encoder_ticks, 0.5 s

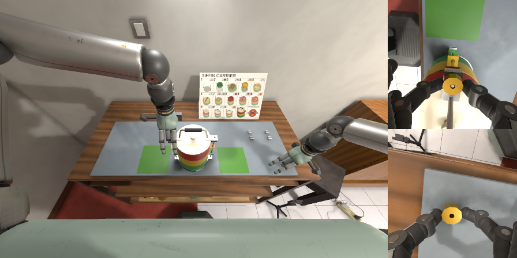R joints 96 78 -125 101 -61 -4 6, 407 -496 37, 0 0 -100, -26 97 0, 22, tips 0 -22 145, 23 89 140, 0 18 146, -23 89 140. L joints 117 25 -114 116 -69 17 -1, 457 96 232, -1 1 -100, 100 0 -1, 21, tips 0 21 145, 23 -78 145, 0 -18 146, -23 -78 145. Torso joints 796. Base. Head 0 52. Camera 130 -2 696, 61 0 -79, 0 -100 0
3145,2940,629,3199,1349,2003,2120,22,0,-22,145,23,89,140,0,18,146,-23,89,140,3383,2328,749,3365,1265,2244,2039,21,0,21,145,23,-78,145,0,-18,146,-23,-78,145,796,0,0,2048,2047,2639

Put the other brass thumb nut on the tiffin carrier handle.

3199,2900,694,3336,1233,2000,2133,8,0,-16,143,23,88,141,0,10,143,-23,89,140,3383,2327,750,3364,1265,2244,2039,7,0,14,142,23,-78,145,0,-7,143,-23,-78,145,796,0,0,2048,2048,2640
